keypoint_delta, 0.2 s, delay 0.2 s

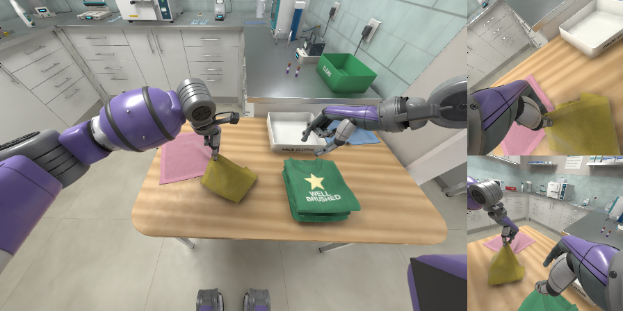R 200 293 268, -41 90 -13, -38 -4 92, 20, tips 15 22 124, 15 72 126, 6 44 74, -10 40 66. L -61 405 322, 0 94 -35, -3 -35 -94, 0, tips 15 -38 125, 17 -53 126, 6 -45 63, -10 -43 56. Base. Head 0 52. Camera 1309, 0 78 62, 100 0 0

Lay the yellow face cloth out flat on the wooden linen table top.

Rt500500500i500499500m500500500r500500499 L490441474508509525509506535t502475490i504523490m500500500r500500500
